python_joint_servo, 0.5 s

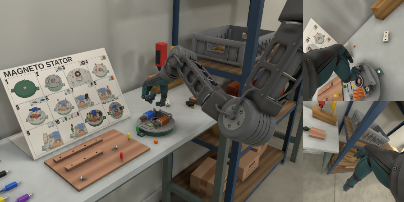R joints 77 31 -103 130 33 -91 103, 384 -29 169, 0 0 -100, 100 1 0, 96, tips 15 -12 123, 21 106 124, 4 106 125, -13 107 122. L joints -11 27 14 110 3 -76 27, 440 507 69, -10 16 -98, -84 -54 0, 8, tips 18 -30 106, 18 -64 108, 6 -43 74, -10 -40 66. Torso joints 468. Base. Camera -501 780 529, 88 -25 -41, -27 -96 1
right.servo_j([1.346, 0.545, -1.793, 2.278, 0.575, -1.588, 1.806])
right.gripper.move(0.096)
right.move_thumb(0.015, -0.012, 0.123)
right.move_index(0.021, 0.106, 0.124)
right.move_middle(0.004, 0.106, 0.125)
right.move_ring(-0.013, 0.107, 0.122)
left.servo_j([-0.186, 0.479, 0.238, 1.925, 0.057, -1.322, 0.477])
left.gripper.move(0.008)
left.move_thumb(0.018, -0.030, 0.106)
left.move_index(0.018, -0.064, 0.108)
left.move_middle(0.006, -0.043, 0.074)
left.move_ring(-0.010, -0.040, 0.066)
torso.move(0.468)
base.move(0.000, 0.000, 0.000)

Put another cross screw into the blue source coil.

right.servo_j([1.346, 0.544, -1.793, 2.277, 0.575, -1.588, 1.806])
left.servo_j([-0.194, 0.466, 0.233, 1.890, 0.049, -1.275, 0.484])
left.move_thumb(0.017, -0.031, 0.106)
left.move_index(0.018, -0.064, 0.107)
left.move_ring(-0.010, -0.041, 0.065)
